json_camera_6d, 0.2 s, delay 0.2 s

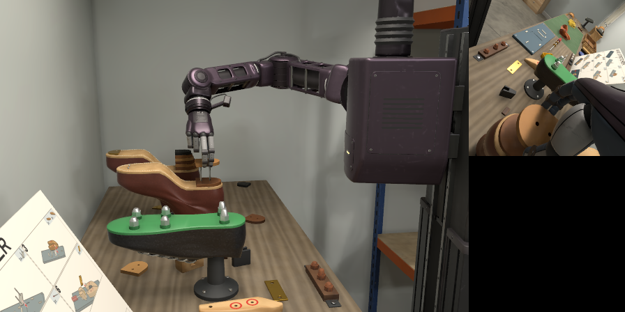R -68 9 1073, 1 97 22, 14 22 -96, 50, tips 13 7 104, 20 69 105, 5 70 105, -9 36 47, -18 36 43. Base. Camera 456, -1 -98 -22
{"arm": {"position": [-0.068, 0.009, 1.073], "rotation": [0.989, -0.040, 0.139, 0.145, 0.220, -0.965], "gripper": 0.050, "thumb": [0.013, 0.007, 0.104], "index": [0.020, 0.069, 0.105], "middle": [0.005, 0.070, 0.105], "ring": [-0.009, 0.036, 0.047], "little": [-0.018, 0.036, 0.043]}, "base": [0.000, 0.000, 0.000]}

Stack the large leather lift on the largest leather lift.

{"arm": {"position": [-0.067, 0.013, 1.074], "rotation": [0.990, -0.039, 0.139, 0.144, 0.220, -0.965], "gripper": 0.035, "thumb": [0.014, 0.031, 0.101], "index": [0.019, 0.058, 0.103], "middle": [0.005, 0.059, 0.103], "ring": [-0.009, 0.036, 0.047], "little": [-0.018, 0.036, 0.042]}, "base": [0.000, 0.000, 0.000]}
